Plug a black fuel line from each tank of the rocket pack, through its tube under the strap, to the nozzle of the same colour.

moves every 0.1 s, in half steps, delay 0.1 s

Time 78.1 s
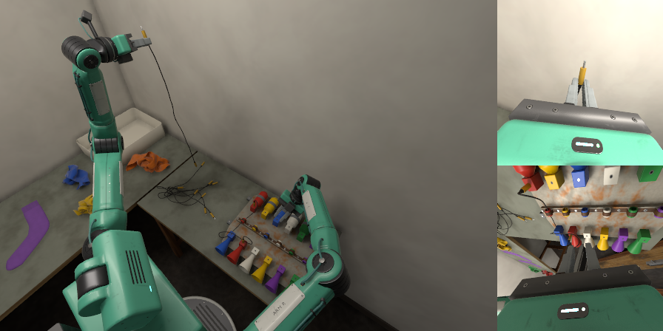C549 R537745378452585479579531446022e558674299 L418590459556517581579458455010e365670417

hold
hold
hold
hold
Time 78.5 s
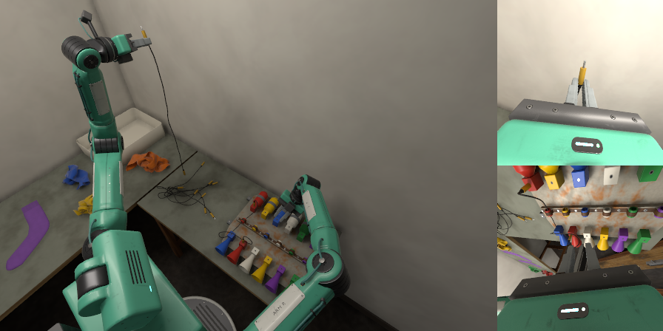C549 R537745378452585479579531446022e558674299 L418590459556517581579458455010e365670417

hold
hold
hold
hold
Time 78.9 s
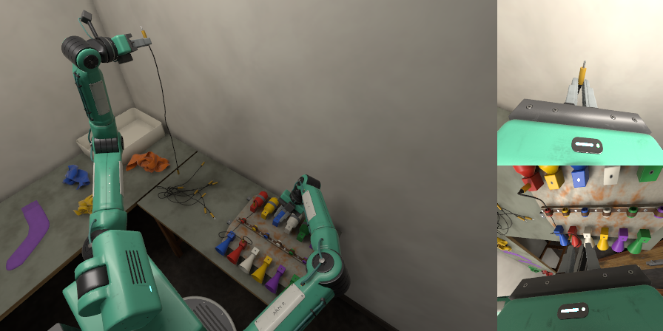C549 R537745378452585479579531446022e558674299 L418590459556517581579458455010e365670417

hold
hold
hold
hold
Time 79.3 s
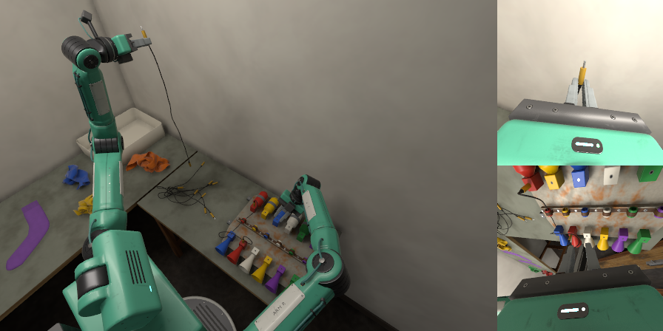C549 R537745378452585479579531446022e558674299 L418590459556517581579458455010e365670417

hold
hold
hold
hold
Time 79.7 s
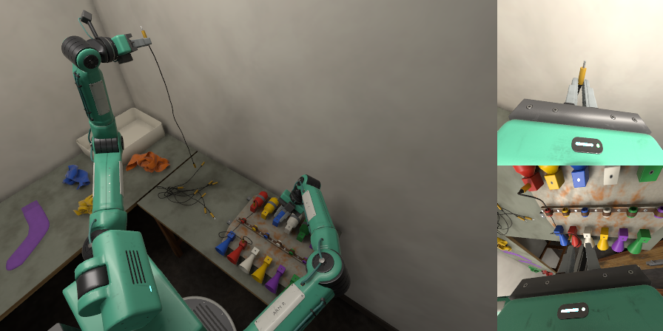C549 R537745378452585479579531446022e558674299 L418590459556517581579458455010e365670417

hold
hold
hold
hold
